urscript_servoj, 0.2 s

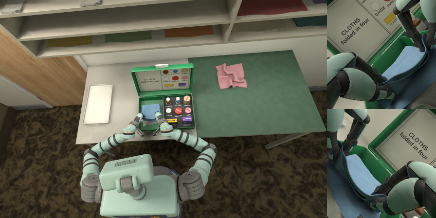R joints 45 38 -46 117 27 -75 79, 541 -53 54, 36 20 -91, 88 26 41, 0, tips 13 33 105, 18 42 105, 3 41 106. L joints 46 36 -47 116 26 -77 80, 541 42 54, 37 -20 -91, -88 25 -41, 0, tips 15 -32 106, 18 -43 106, 4 -40 106. Torso joints 184. Base. Camera 98 -168 1209, 40 5 -92, -3 -100 -7
servoj([0.7939, 0.6610, -0.8106, 2.0397, 0.4641, -1.3107, 1.3831]) # right
rq_move(255) # right
set_thumb([0.013, 0.033, 0.105]) # right
set_index([0.018, 0.042, 0.105]) # right
set_middle([0.003, 0.041, 0.106]) # right
servoj([0.8028, 0.6260, -0.8195, 2.0266, 0.4512, -1.3370, 1.4012]) # left
rq_move(255) # left
set_thumb([0.015, -0.032, 0.106]) # left
set_index([0.018, -0.043, 0.106]) # left
set_middle([0.004, -0.040, 0.106]) # left
set_torso([0.184])
set_base([0.000, 0.000, 0.0000])

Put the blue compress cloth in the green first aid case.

set_thumb([0.014, 0.036, 0.102]) # right
set_index([0.018, 0.047, 0.104]) # right
set_middle([0.003, 0.049, 0.105]) # right
set_thumb([0.014, -0.037, 0.102]) # left
set_index([0.018, -0.046, 0.105]) # left
set_middle([0.004, -0.049, 0.105]) # left
set_base([0.000, 0.000, 0.0001])
